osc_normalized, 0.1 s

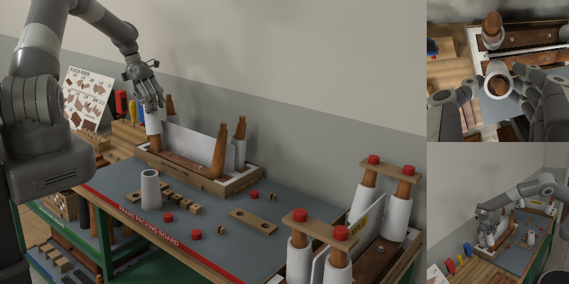R 607 394 1029, 18 -22 -96, -7 -97 21, 50, tips 0 -37 176, 30 35 178, 0 37 178, -30 34 178. Base. Camera -206 -923 1515, 60 70 -39, 75 -66 0

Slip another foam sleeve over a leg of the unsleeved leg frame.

[0.002, -0.015, -0.085, 0.005, 0.002, -0.001, 0.39, 0.000, 0.000, 0.000, 0.000, 0.000, 0.000, 0.000, 0.000, 0.000, 0.000, 0.000, 0.000, 0.000, 0.000, 0.000]
